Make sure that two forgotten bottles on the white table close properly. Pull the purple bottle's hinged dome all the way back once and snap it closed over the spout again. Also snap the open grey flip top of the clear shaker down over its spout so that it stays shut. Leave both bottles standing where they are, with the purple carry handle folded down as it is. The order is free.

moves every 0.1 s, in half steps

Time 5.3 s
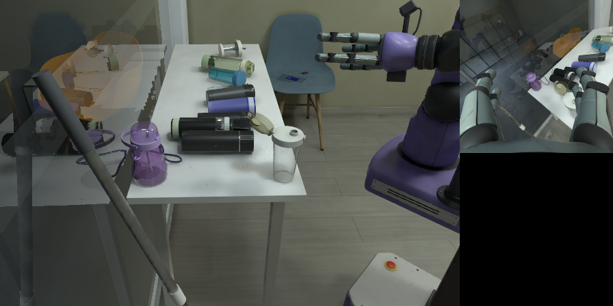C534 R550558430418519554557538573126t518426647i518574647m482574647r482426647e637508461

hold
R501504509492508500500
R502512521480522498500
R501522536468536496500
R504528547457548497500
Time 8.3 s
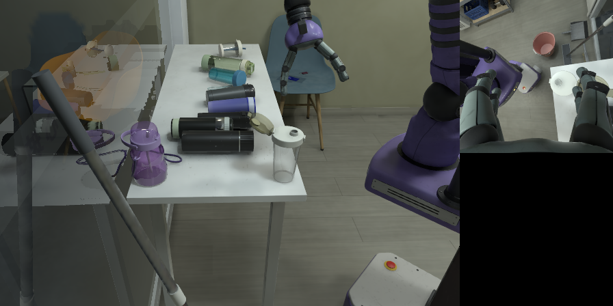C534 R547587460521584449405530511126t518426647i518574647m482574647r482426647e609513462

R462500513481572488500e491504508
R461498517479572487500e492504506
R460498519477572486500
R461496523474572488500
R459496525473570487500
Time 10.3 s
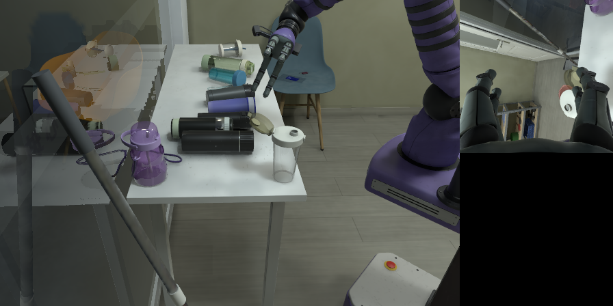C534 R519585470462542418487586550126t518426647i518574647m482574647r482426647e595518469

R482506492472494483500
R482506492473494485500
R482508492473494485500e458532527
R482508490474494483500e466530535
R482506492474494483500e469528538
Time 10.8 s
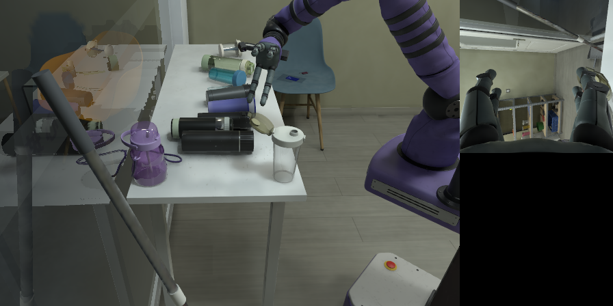C534 R514587467473525407498597526126t518426647i518574647m482574647r482426647e583527475

R481516494480496490500e472528535
R479534500490498497500e475526532
R482538505e482522530
R486534506e489516528
R496526501e496510520
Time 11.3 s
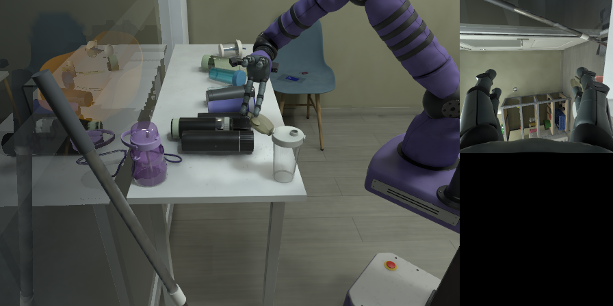C534 R510595468475519405501598519126t518426647i518574647m482574647r482426647e577534484

R507520498501500503500
R516514497503500505500
R518508495502500507500
R525500493503500516500
R532492491507500530500
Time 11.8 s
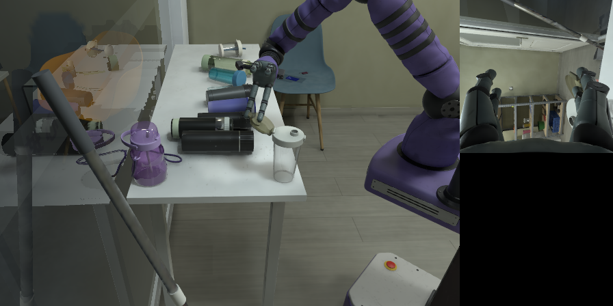C534 R515598466473519405491597522126t518426647i518574647m482574647r482426647e579532485

R537486491509500537500
R536488492509500537500
R536492492509500537500
R538494491509500537500
R538496491509500537500
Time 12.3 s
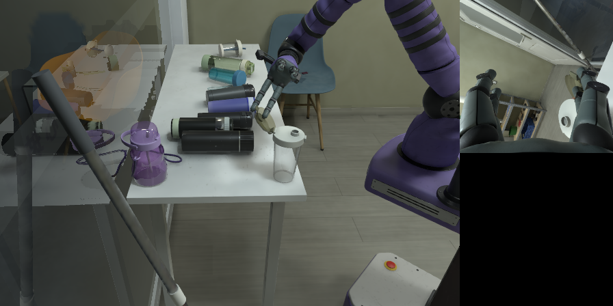C534 R525595464466517407458585531126t518426647i518574647m482574647r482426647e588525483

R537500491509498537500
R537502491509498537500
R537504491509500537500
R537508491507500538500
R536512492507498538500
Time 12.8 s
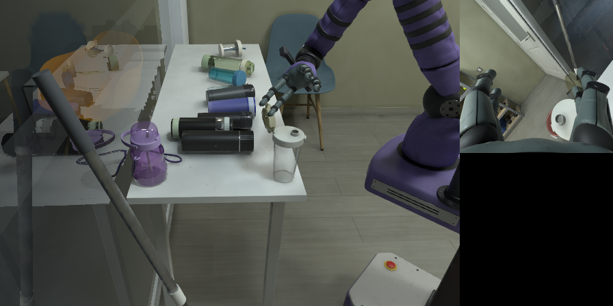C534 R535596461461511409431562537126t518426647i518574646m482574647r482426647e593522484

R536514492509498537500e499500502
R534516492509500537500
R532520491509500537500
R532522493509500537500
R530524493509498537500
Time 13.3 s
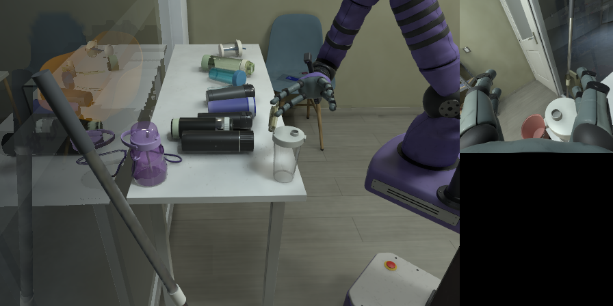C534 R544601459458506410414530542126t518426647i518574646m482574647r482426647e592523486

R528526492509498537500
R532518493
R538502491498500493500
R541492490494500473500
R539490489492498464500
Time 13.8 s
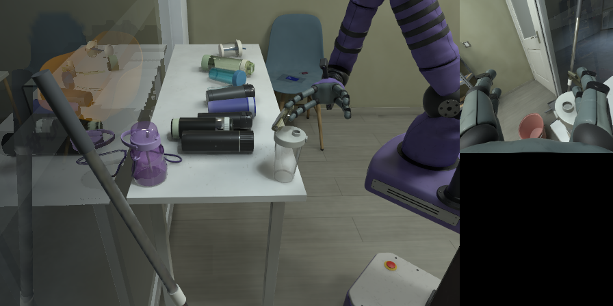C534 R553603457458506409414531542126t518426647i518574646m482574647r482426647e593523487

R534496492491498462500
R530502493491500462500
R525506495491500463500
R518508495491500463500
R509512497492500464500e492502491
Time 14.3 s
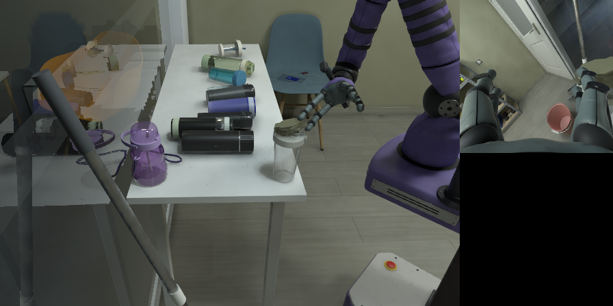C534 R560605455461512409431562538126t518426647i518574647m482574647r482426647e598520486

R505516497493498468500
R503522499493498475500
R502526501495500482500
R500520500499500489500
R500508500499500496500
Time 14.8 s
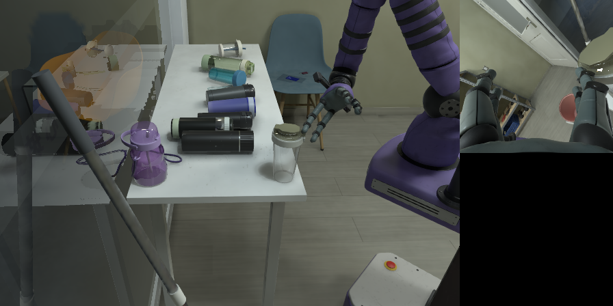C534 R561610455464515408444575534126t518426647i518572647m482574647r482426647e592523486

R500502500
Ri500503499
hold
R500496500i500505498
R500486500e501486498
R500472500e496472499
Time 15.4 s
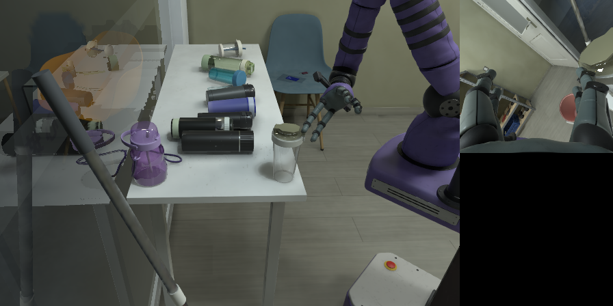C534 R561609455464515408444575534126t518426647i518574647m482574647r482426647e593522486

R500460500e498460499
R500452500i500499500e507454498
R500448500e511452497
R500454500e505456497
R500460500e500460500
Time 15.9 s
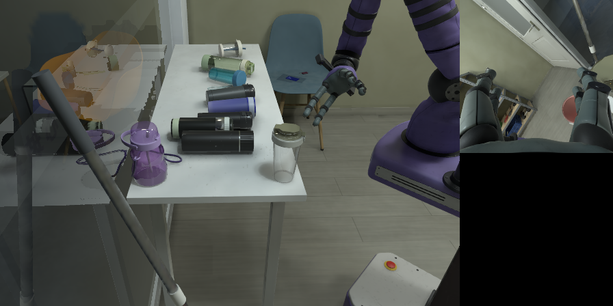C534 R561596455464515408444575534126t518426647i518574646m482574647r482426647e594509485

R500460500e499462502
R500460500e499460502
R501462498e497462501
R500462500e498462499
R500460500e500462500
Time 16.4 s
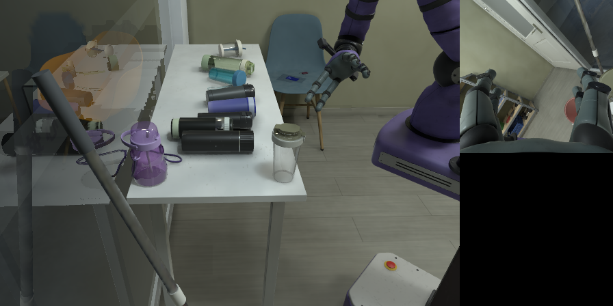C534 R561587455464515408444575534126t518426647i518574646m482574647r482426647e594499485

R500460500e500460500
R500462500e497462501
R500468500e491466503
R500480500e486478506
hold
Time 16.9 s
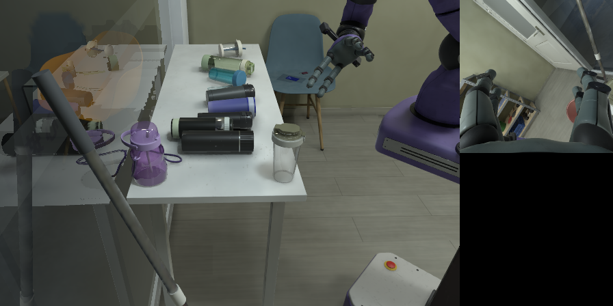C534 R561577455464515408444575534126t518426647i518574646m482574647r482426647e592489486

hold
hold
hold
hold
R473506500509508499500t500505500i500494501m500496500r500504500
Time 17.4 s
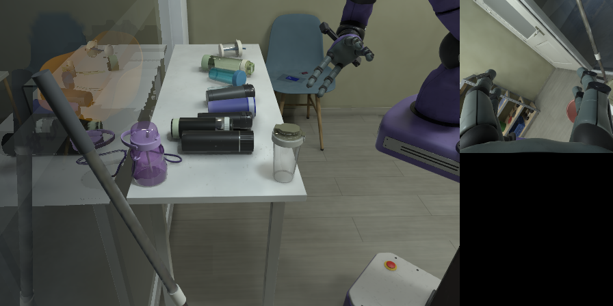C534 R561577455464515408444575534126t518426647i518574646m482574647r482426647e592489486

R441514500516516497500t500510500i500489501m500490500r500510500
R420520500520520496500t500512500i500488500m500489500r500512500
R410524501525524495500t500510500i500489500m500489500r500511500
R405524502526528496500t500507500i500490500m500489500r500511500
R405522502526528496500t500505500i500489500m500489500r500511500
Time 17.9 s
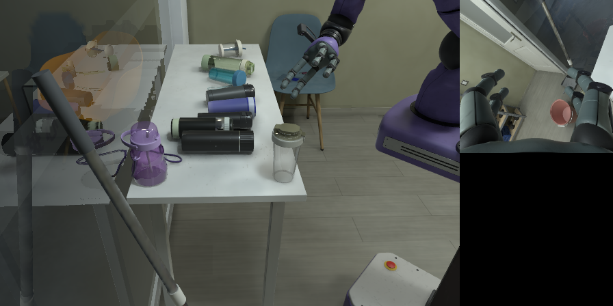C534 R539583456449533421455568558101t518441647i518558647m482558647r482442647e593487478

R403524503526528496500t500505500i500491500m500490500r500509500
R403524501527528494500t500506500i500496500m500496500r500504500
R403524501527528494500t500507500i500497500m500497500r500503500
R403524501526528496500i500486499m500487499r500514499e485506455
R403526501526528496500t500498500i500499500m500499500r500501500
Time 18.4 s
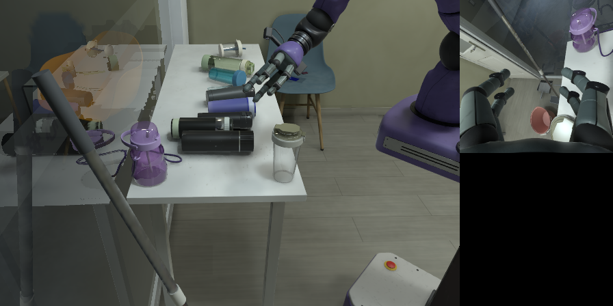C534 R512591457434553446476553581080t518450647i518547647m482547647r482453647e591487468

R404526499527528494500t500501500i500502500r500498500
R403526501527526494500
R401524500526526496500
R402526499526528496500
R404526499526528496500
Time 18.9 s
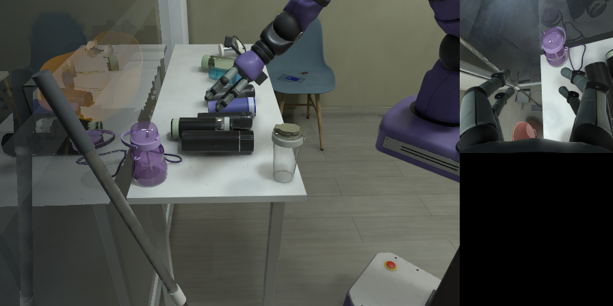C534 R484598458428566477500532595081t518451647i518548647m482549647r482452647e582494457

R403526501526528496500
R401526500526528496500
R402526499527526494500
R403526501526526496500
R417522505522522496500
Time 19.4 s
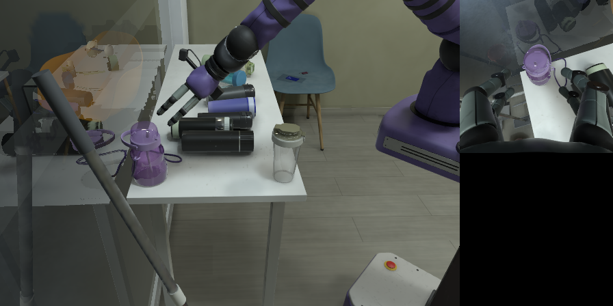C534 R458606460431571512525508596081t518451647i518548647m482549647r482452647e567510449

R435518499518516497500
R464508501511510499500
hold
hold
hold
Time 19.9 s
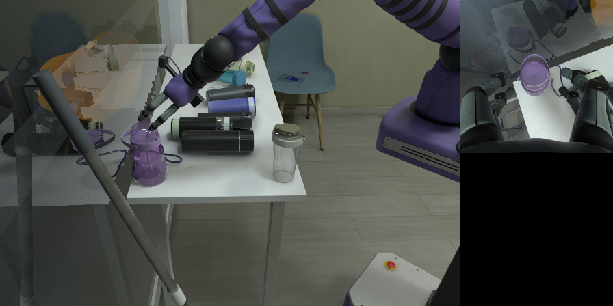C534 R449608460433571523532500595081t518451647i518548647m482549647r482452647e561519449

R472518504499502496500
R448536505497504491500
R450548512497502491500
R470544509497500495500
R486532504
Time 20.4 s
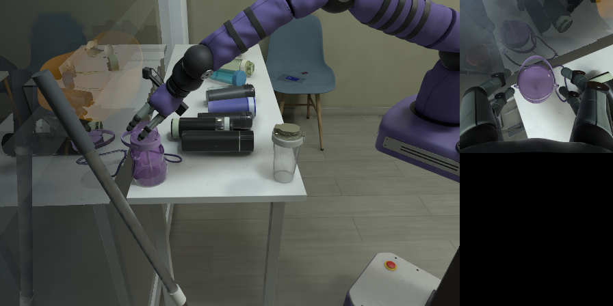C534 R440617461438575523534500594081t518451647i518548647m482549647r482452647e552533458

R492522504
R497510501
hold
hold
hold
Rt500503500i500498500m500498500r500502500
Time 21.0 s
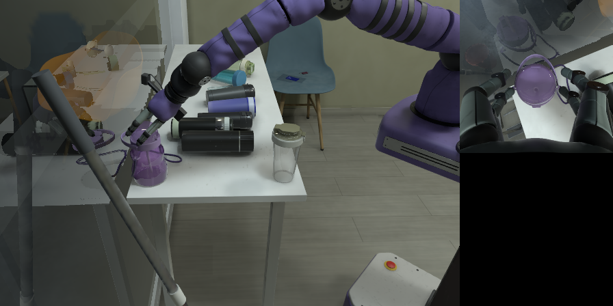C534 R439621462438575522534500594081t518451647i518548647m482549647r482452647e551536458

Rt500509500i500492500m500493500r500508500
Rt500512500i500489500m500489500r500511500
Ri500488500m500489500r500512500
Rt500510500i500488500m500488500r500502500
Rt500512500i500488500m500501500r500498500
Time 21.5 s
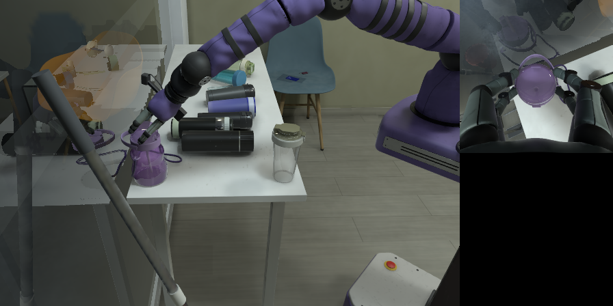C534 R439621462438575522534500594051t518466647i518533647m482539647r482458647e551536458

Rt500508500i500492500m500500499r500501500
Rt500503499i500495499m500492499r500510499
Rt500506497i500489496m500482497r500518497
Rt500511496i500483495m500477496r500523496
Rt500510497
Ri500486496
Rr500523496
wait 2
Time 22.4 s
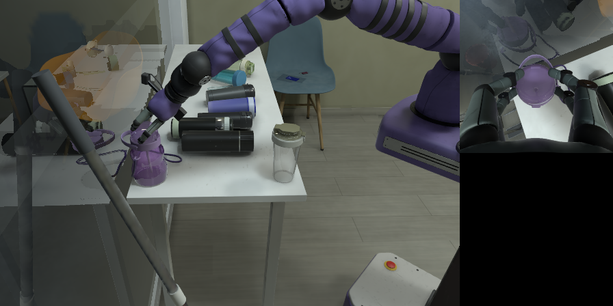C534 R439620462438575522534500594038t519474645i518527646m482538647r482459647e552536458

R508500496
R516498495
R526498489
R531500487
R531498489t499506498
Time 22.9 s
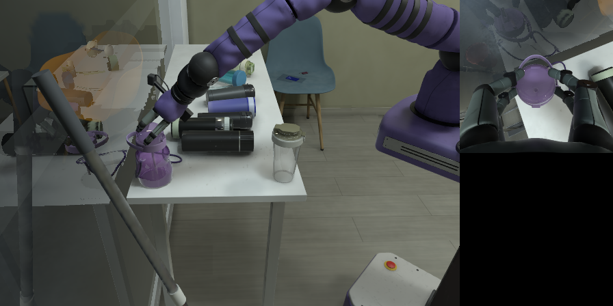C534 R444620460438575522534500594037t519474645i518527646m482538647r482459647e554531455

R526500491
R516500495
R509502499
hold
hold
R500504500
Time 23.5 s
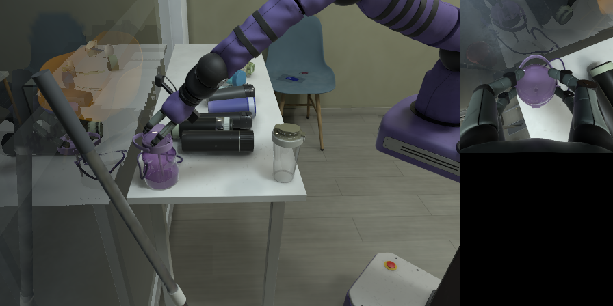C534 R448620459438575522534500594037t519474645i518527646m482538647r482459647e556527452

R500506500499500497500
R498506499499500491500
R497502501497500484500
R495500503493500481500
R495498503492500479500
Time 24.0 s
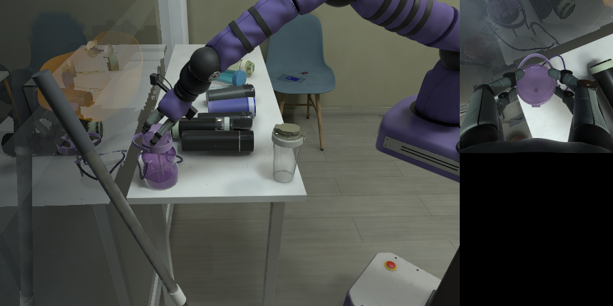C534 R447620459445581520534500594038t519474645i518527646m482538647r482459647e554530459

R495494503491500476500
R492494504491500476500
R491492503491498474500
R492492504491500474500
R497496503493500483500
